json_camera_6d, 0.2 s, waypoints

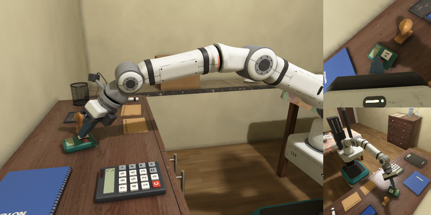R -234 76 667, -65 70 29, 33 -8 94, 0. Camera 346, -2 -94 -34
{"arm": {"position": [-0.234, 0.076, 0.667], "rotation": [-0.682, -0.708, 0.181, 0.329, -0.077, 0.941], "gripper": 0.000}}

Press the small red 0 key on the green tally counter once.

{"arm": {"position": [-0.234, 0.072, 0.666], "rotation": [-0.682, -0.709, 0.182, 0.330, -0.076, 0.941], "gripper": 0.000}}
